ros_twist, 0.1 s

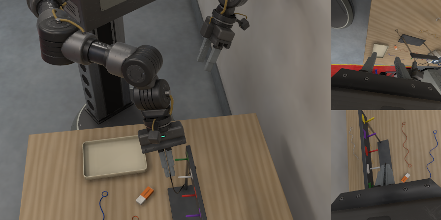R 772 -327 224, 52 -16 -84, -45 -89 -11, 2. L 593 -45 309, 5 -47 -88, 89 -38 26, 50. Camera 1206 -696 1123, -51 41 -76, 63 77 0

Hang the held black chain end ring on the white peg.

right_twist: {linear: {x: 0.000, y: 0.000, z: 0.000}, angular: {x: 0.00, y: 0.00, z: 0.00}}
right_gripper: {position: 0.004}
left_twist: {linear: {x: 0.000, y: 0.000, z: 0.000}, angular: {x: 0.00, y: 0.00, z: 0.00}}
left_gripper: {position: 0.050}
